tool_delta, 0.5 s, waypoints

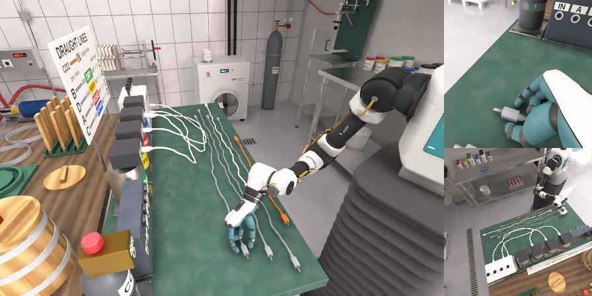R 60 627 397, 16 85 -51, -95 0 -30, 16, tips 15 25 124, 15 69 125, 6 44 74, -9 40 66, -22 39 60. Base. Camera 1444, 0 56 83, 100 1 0

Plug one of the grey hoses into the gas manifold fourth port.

R500500501500500500493t501505500i500495500m500500500r500500500l500500500 B500500500
